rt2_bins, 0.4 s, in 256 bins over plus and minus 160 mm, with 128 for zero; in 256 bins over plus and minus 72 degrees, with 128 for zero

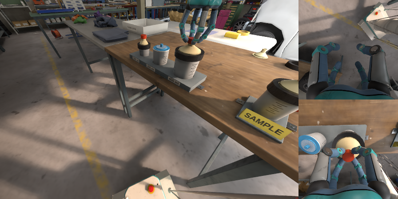R 446 -296 151, 0 1 -100, -90 44 0, 26, tips 0 -20 122, 19 0 123, 0 20 123, -20 0 123. L 350 380 218, 0 0 -100, 0 -100 0, 58, tips 0 35 123, 35 0 123, 0 -36 123, -36 0 123. Base. Head -21 46. Camera 151 -29 248, 65 -25 -72, -36 -93 0

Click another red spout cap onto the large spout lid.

0 127 121 146 128 128 128 154 128 119 129 140 128 129 128 138 128 118 128 128 128 128 128 128 128 128 138 128 128 128 128 128 128 128 128 128 128 128 128 128 128 128 128 128
